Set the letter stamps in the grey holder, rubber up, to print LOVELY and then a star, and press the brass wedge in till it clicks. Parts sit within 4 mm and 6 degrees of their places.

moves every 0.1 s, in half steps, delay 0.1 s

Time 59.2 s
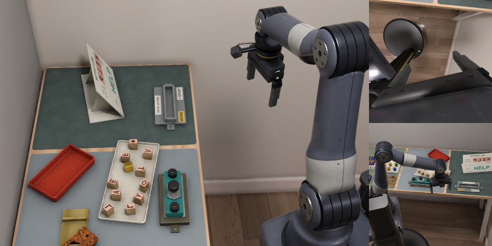C547 R556759524500600501457500590110e578665450

hold
B500495500
B500482500
B500466500
R496502505 B500454500
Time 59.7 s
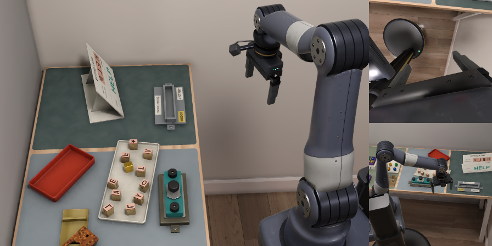C547 R555759528500600501457499590110e577665453

B500450500
B500453500
B500462500
B500477500
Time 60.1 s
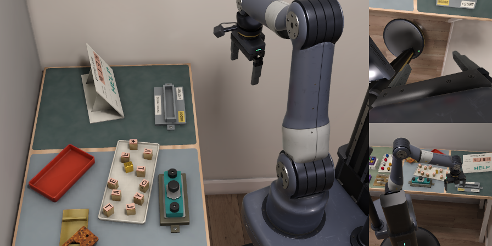C547 R545760548500600500457500590110e568665472

hold
hold
hold
hold
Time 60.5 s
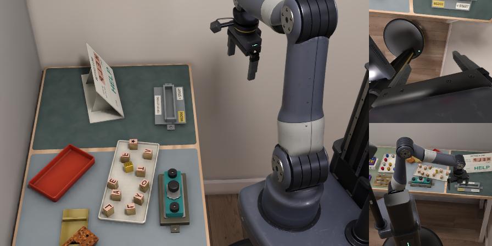C547 R544759550500600501457499590110e566665477

hold
hold
hold
R489500488500496500460
R475500474500492500460
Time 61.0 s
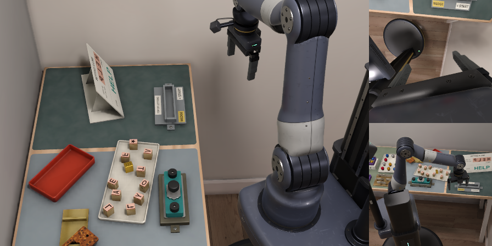C547 R544759550500600501457500590110e565665477

R454502454500486500460
R437504436500478500460
R423508422500470500460
R416514415500462500460
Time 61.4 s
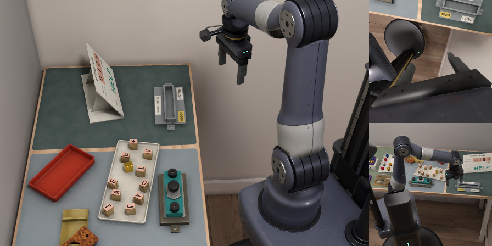C547 R534760541500600501447500585081e564663472

R411518411500454500462
R413520411498448501500
R415524413498442501500
R415526413498436501500
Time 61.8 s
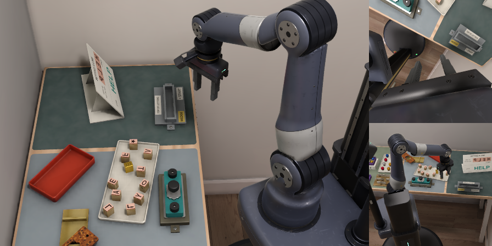C547 R516764522501600501422500563045e562663466

R413530414498436501500
R413532414498436501500
R417534416498436501500
R416538415498434501500
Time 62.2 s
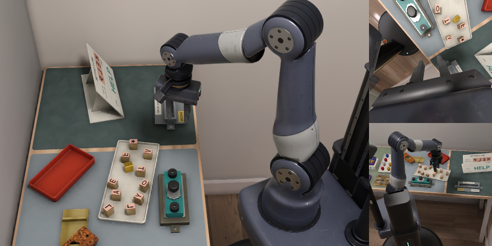C547 R497770503501600501402500520034e554664465

R415540417498436501500
R416542419498438501500
R418548418498440501500
R419552420498446501500
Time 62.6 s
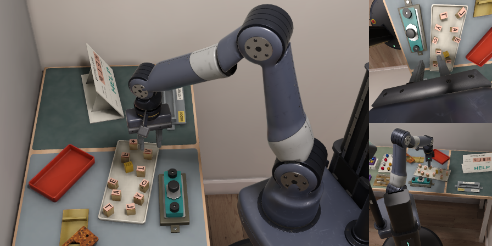C547 R478779485501600501404501472034e540668463

R420556421499452503500
R423560426499460503500
R432564435498468501500
R444564446498476501500
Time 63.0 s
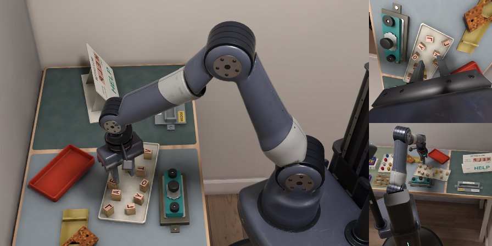C547 R461791467500600501421501439034e523676459

R466552468498484501500
R484538484498490501500
R495518496
R500504500
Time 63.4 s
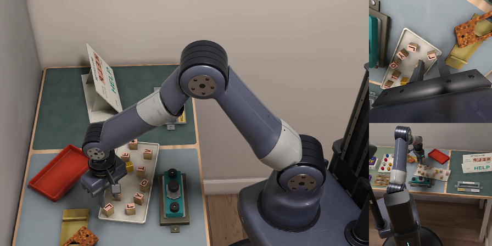C547 R453803459500600500430500429034e512684456

hold
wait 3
R501498502
hold
hold
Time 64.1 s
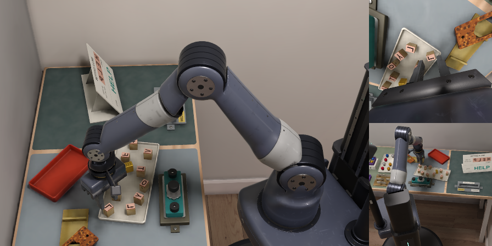C547 R453803459500600500430500429034e512684456

hold
R503510498
R504524495
R502530496
R502530499
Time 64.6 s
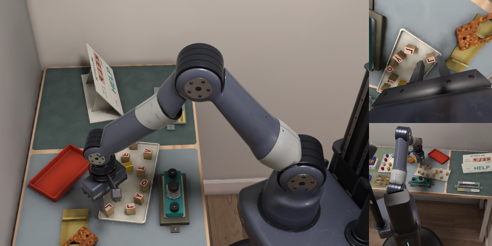C547 R453807458500600500430500429034e511685456

R503524501
R503514501
R501506502
hold
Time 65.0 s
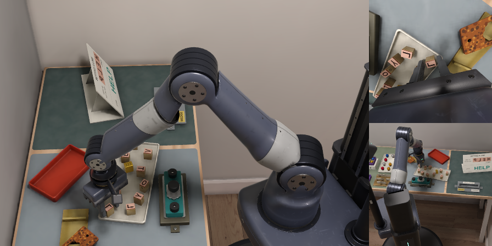C547 R453811458500600500430500429034e508688456

hold
hold
R502500499500500500482
hold
hold
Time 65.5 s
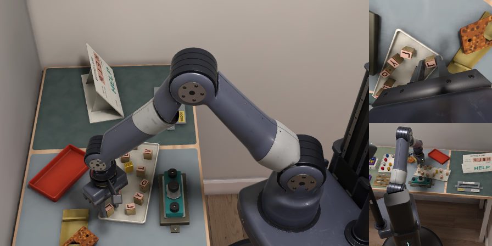C547 R453812458500600500430500429027e508688456

hold
R501498502
hold
R500488500501500502490
R502472499
R503458505
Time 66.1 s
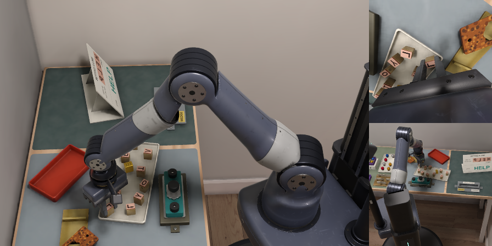C547 R453811458500600500430500429023e508688456

R506448513
R513448537499502498500
R524454571499506498500
R531464600500510500500
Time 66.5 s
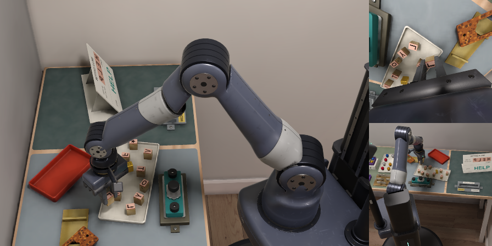C547 R454800462500600500429500429023e514682458

R535472616500514500500
R539480621502516499500
R540484623502520499500
R539488626500524500500
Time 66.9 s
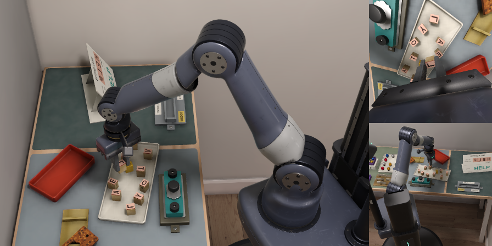C547 R461794486500600500423500436023e521679468

R538492624500526500500
R539494626502528499500
R539496626502528499500
R538500624502528499500
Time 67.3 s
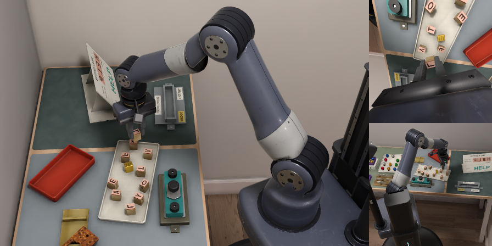C547 R470792514500600499412500453023e526679481

R537502622503526501500
R538504624501526502500
R537506622500526500500
R537510622502524499500
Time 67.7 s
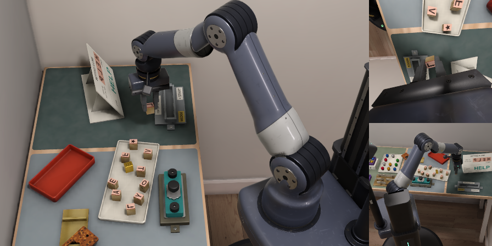C547 R478792542500600499404499472023e528685495

R538514624502522499500
R538522617500518500500
R535528605500512500500
R525530580503508501500
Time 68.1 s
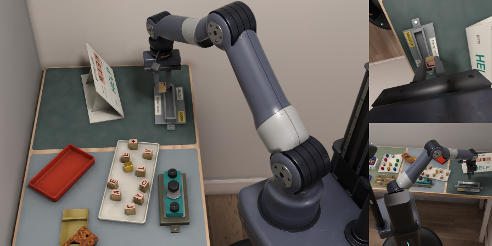C547 R486796569500600499401500488023e530696510

R514532546503506501500
R505524518
hold
R500498500
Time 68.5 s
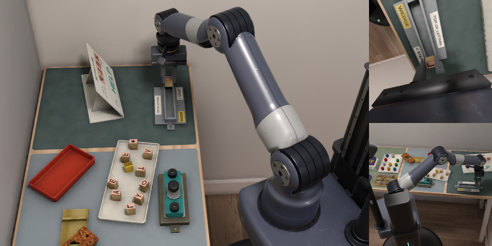C547 R490803581500600499400500493023e531705518

hold
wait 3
R499498496
R498498494
R499498496
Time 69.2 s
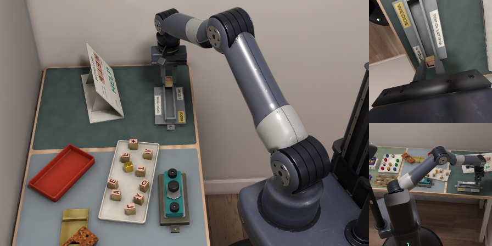C547 R490803581500600500400500493023e531705518

hold
hold
R501506502
R502512503
R501512502
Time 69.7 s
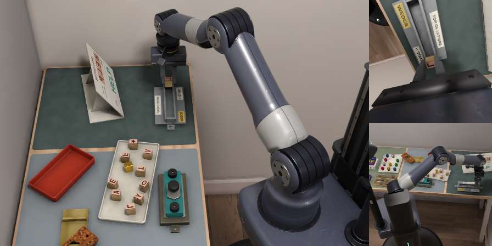C547 R490803581500600500400500493023e531705518

R500510500
R500512500
R502514499
R502516499
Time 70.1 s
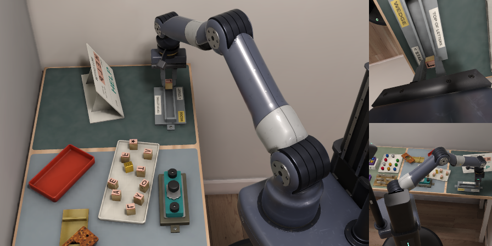C547 R490806582500600500400500493023e530707519

R500516500
R500514500
R502510499
hold
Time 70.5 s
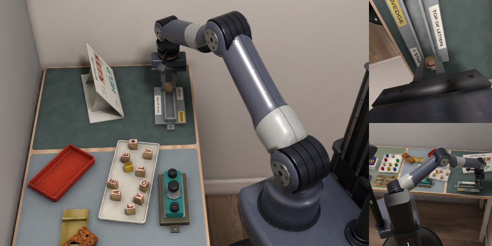C547 R490810582500600500400500493023e530709520

hold
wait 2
R499500498500502500511
hold
hold
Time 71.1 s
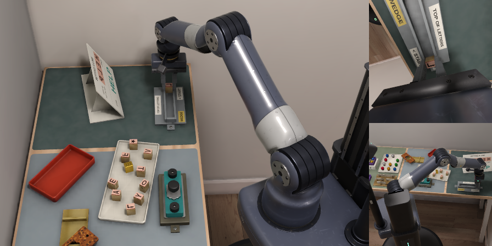C547 R490810582500600500400500493025e530709521

hold
R502488499
R502474499
R499460484500504500500
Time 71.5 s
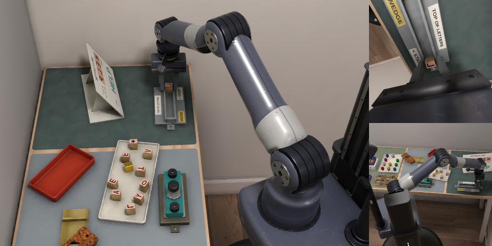C547 R490810582500600499400500494034e530709520

R495452457500512500500
R488454426500524500500
R485462399500538500500
R483470381500552500500
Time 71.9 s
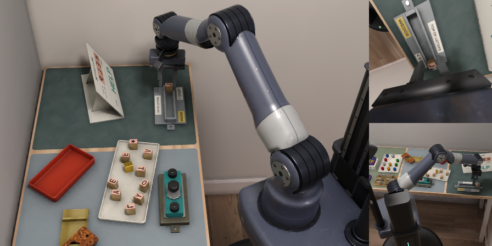C547 R489801573500600500400500503034e531699514

R482476374499568498500
R482484374499580498500
R482488374499588498500
R483492371499594498500
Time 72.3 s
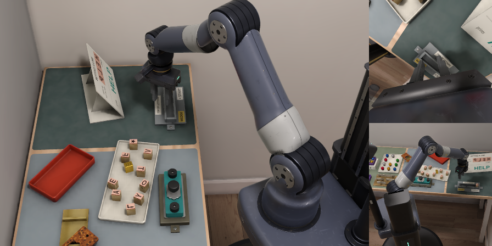C547 R485796547500600500413500550034e531685498

R481496373500596500500
R482500374500596500500
R482504374499594498500
R481508373499592498500
